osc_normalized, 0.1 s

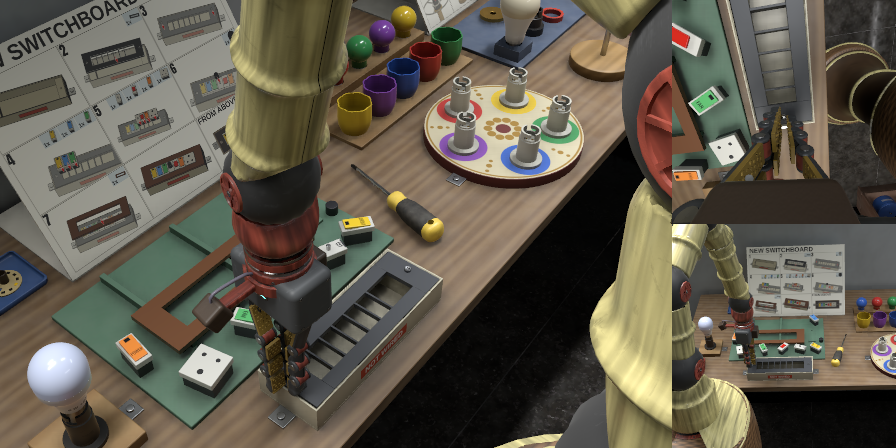R 419 -78 839, 0 0 -100, -100 1 0, 7. Camera 27 243 1533, 51 -52 -68, -72 -69 -1

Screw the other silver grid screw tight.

[0.000, -0.005, 0.006, -0.001, 0.003, -0.013, 0.74]
